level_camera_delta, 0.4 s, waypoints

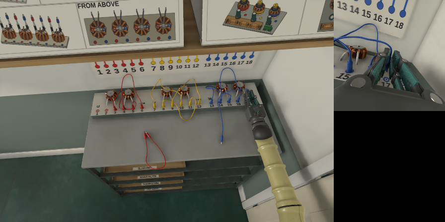R 416 869 658, -7 -3 100, 100 1 7, 11. Base. Camera 965, -2 84 54, 100 3 0

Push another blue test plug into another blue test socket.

R501500500500500500497 B500500500
